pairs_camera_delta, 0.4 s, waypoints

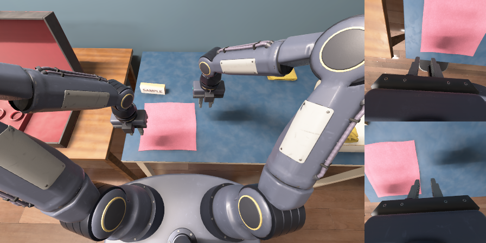R 96 -71 709, 1 48 88, 100 -1 -1, 29. L -175 40 658, 0 50 87, 100 -1 0, 29. Base. Head 0 60. Camera 737, 0 -49 -87

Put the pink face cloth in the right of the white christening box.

R: position x=-131 y=-35 z=+63 rotation rx=+4.8 ry=+1.3 rz=+0.5 | L: position x=-4 y=+30 z=+44 rotation rx=+0.3 ry=+1.3 rz=-0.2
